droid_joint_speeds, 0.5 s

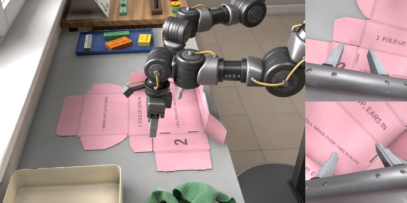R joints 12 -4 -17 85 -40 -83 6, 483 -61 38, 19 14 -97, 78 -63 6, 90. L joints 20 -5 -14 75 0 -89 11, 551 129 47, 11 -3 -99, -7 -100 2, 56. Torso joints 890. Base. Camera 632 1035 775, -8 -81 -58, -99 11 -3

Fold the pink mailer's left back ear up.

[0.12, 0.15, -0.63, -0.06, 0.90, 0.07, 0.84, 0.10, 0.14, -0.01, 0.27, -0.31, -0.09, 0.02, -0.16, 0.49, 0.000, 0.000, 0.000, 0.000]
